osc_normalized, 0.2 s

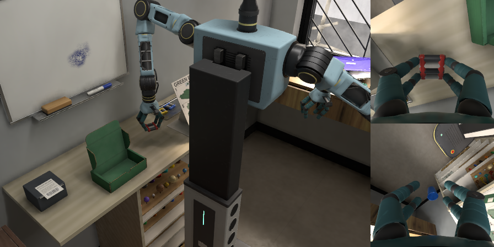R 411 -165 1052, 0 21 -98, -72 68 15, 45, tips 19 -31 131, 19 31 131, -19 30 131, -19 -31 131. L -9 426 968, 0 0 -100, -91 42 0, 45, tips 18 30 130, 19 -31 131, -19 -31 131, -19 30 131. Base. Camera -970 -547 1865, 65 52 -55, 62 -78 0

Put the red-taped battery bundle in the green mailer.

[0.000, 0.000, 0.000, 0.000, 0.000, 0.000, 0.19, 0.000, 0.000, 0.000, 0.000, 0.000, 0.000, 0.000, 0.000, 0.000, 0.000, 0.000, 0.000, -0.239, -0.163, -0.028, 0.000, -0.005, 0.200, 0.45, 0.000, 0.000, 0.000, 0.000, 0.000, 0.000, 0.000, 0.000, 0.000, 0.000, 0.000, 0.000, 0.000, 0.000, 0.000]
